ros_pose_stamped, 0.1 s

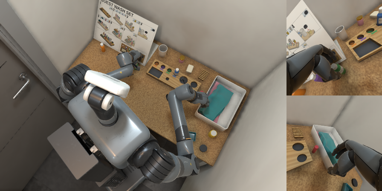R 526 -101 132, 0 1 -100, 77 -63 -1, 42, tips 17 18 124, 26 76 125, 6 76 124, -15 76 121. L 444 340 75, -1 0 -100, -93 -38 1, 44, tips 17 -17 123, 26 -76 125, 6 -77 124, -15 -78 121. Base. Camera -6 -244 1408, 24 27 -93, 76 -66 0
right_pose: {position: {x: 0.5265, y: -0.1012, z: 0.1321}, orientation: {x: -0.904, y: -0.428, z: 0.000, w: 0.004}}
right_gripper: {position: 0.0417}
right_thumb: {thumb_x: 0.0166, thumb_y: 0.0178, thumb_z: 0.1240}
right_index: {index_x: 0.0262, index_y: 0.0762, index_z: 0.1250}
right_middle: {middle_x: 0.0056, middle_y: 0.0756, middle_z: 0.1243}
right_ring: {ring_x: -0.0152, ring_y: 0.0760, ring_z: 0.1205}
left_pose: {position: {x: 0.4443, y: 0.3405, z: 0.0747}, orientation: {x: 0.829, y: -0.559, z: -0.001, w: 0.004}}
left_gripper: {position: 0.0436}
left_thumb: {thumb_x: 0.0165, thumb_y: -0.0165, thumb_z: 0.1233}
left_index: {index_x: 0.0262, index_y: -0.0765, index_z: 0.1246}
left_middle: {middle_x: 0.0056, middle_y: -0.0767, middle_z: 0.1244}
left_ring: {ring_x: -0.0153, ring_y: -0.0776, ring_z: 0.1214}
base: {forward: 0.0000, left: 0.0000, turn_left: 0.000}

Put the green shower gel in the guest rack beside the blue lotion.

right_pose: {position: {x: 0.5207, y: -0.1417, z: 0.1267}, orientation: {x: -0.921, y: -0.389, z: 0.003, w: -0.001}}
right_thumb: {thumb_x: 0.0165, thumb_y: 0.0179, thumb_z: 0.1240}
right_index: {index_x: 0.0263, index_y: 0.0763, index_z: 0.1250}
right_middle: {middle_x: 0.0056, middle_y: 0.0755, middle_z: 0.1242}
right_ring: {ring_x: -0.0156, ring_y: 0.0761, ring_z: 0.1205}
left_pose: {position: {x: 0.4437, y: 0.3398, z: 0.0706}, orientation: {x: 0.830, y: -0.558, z: -0.001, w: 0.004}}
left_gripper: {position: 0.0435}
left_thumb: {thumb_x: 0.0166, thumb_y: -0.0163, thumb_z: 0.1233}
left_index: {index_x: 0.0264, index_y: -0.0759, index_z: 0.1246}
left_middle: {middle_x: 0.0056, middle_y: -0.0761, middle_z: 0.1244}
left_ring: {ring_x: -0.0154, ring_y: -0.0777, ring_z: 0.1213}
